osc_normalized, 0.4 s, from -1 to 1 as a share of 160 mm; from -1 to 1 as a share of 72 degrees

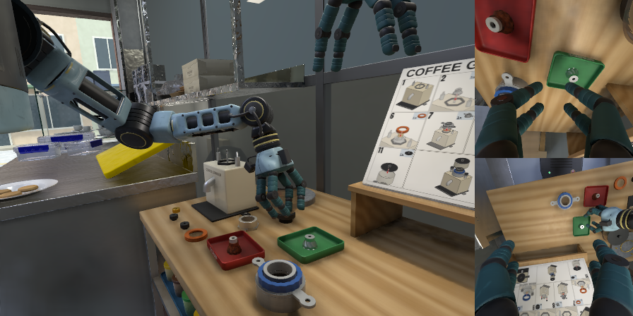R 565 -79 389, 0 0 -100, 0 100 0, 112, tips 19 -66 131, 19 66 131, -19 66 131, -19 -66 131. L 545 95 105, 12 -33 -94, 95 31 0, 32, tips 18 24 131, 19 -24 131, -19 -24 131, -19 24 131. Base. Camera 256 -387 324, 35 92 -18, 93 -36 -6

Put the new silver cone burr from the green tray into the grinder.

[0.000, -0.002, 0.000, 0.000, 0.000, 0.000, -1.00, 0.000, 0.000, 0.000, 0.000, 0.000, 0.000, 0.000, 0.000, 0.000, 0.000, 0.000, 0.000, 0.218, -0.072, -0.166, -0.069, -0.017, 0.055, 0.43, 0.000, 0.000, 0.000, 0.000, 0.000, 0.000, 0.000, 0.000, 0.000, 0.000, 0.000, 0.000, 0.000, 0.000, 0.000]
